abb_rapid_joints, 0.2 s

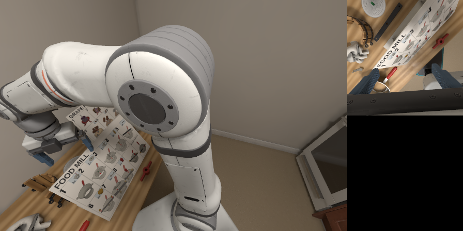R joints -46 7 106 0 68 46, 368 315 362, 0 0 -100, -1 -100 0, 110. Torso joints 508. Base. Camera -3 115 765, 65 -34 -68, -46 -89 0
MoveAbsJ [-45.5,6.5,105.9,0.0,67.6,46.0], vmax, fine, tool0;
g_MoveTo 110.0;
Set_torso [508.2];
Set_base [0.0,0.0,0.0];

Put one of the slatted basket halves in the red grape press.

MoveAbsJ [-46.1,6.4,106.0,-0.1,67.6,46.1], vmax, fine, tool0;
Set_base [11.9,0.6,-1.6];
